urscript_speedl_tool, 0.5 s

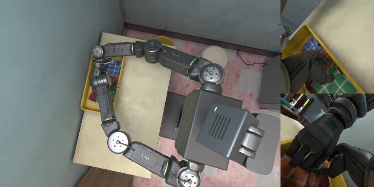R -247 930 123, -10 86 -49, -18 -50 -85, 28, tips 12 19 104, 18 60 105, 3 60 105, -10 60 102, -24 61 92. L -175 943 110, -10 87 -49, -18 -50 -85, 28, tips 13 -19 104, 18 -60 105, 3 -60 105, -10 -60 102, -23 -61 92. Base. Camera 995, 0 100 8, 100 0 0

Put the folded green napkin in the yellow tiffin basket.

speedl(in_tool([-0.003, -0.001, -0.047, 0.29, 0.00, 0.00]), a=5) # right
rq_move(164) # right
set_thumb([0.000, 0.000, 0.000]) # right
set_index([0.000, 0.000, 0.000]) # right
set_middle([0.000, 0.000, 0.000]) # right
set_ring([0.000, 0.000, 0.000]) # right
set_little([0.000, 0.000, 0.000]) # right
speedl(in_tool([-0.003, 0.006, -0.056, 0.28, 0.00, 0.00]), a=5) # left
rq_move(166) # left
set_thumb([0.000, 0.000, 0.000]) # left
set_index([0.000, 0.000, 0.000]) # left
set_middle([0.000, 0.000, 0.000]) # left
set_ring([0.000, 0.000, 0.000]) # left
set_little([0.000, 0.000, 0.000]) # left
set_base([0.000, 0.000, 0.000])
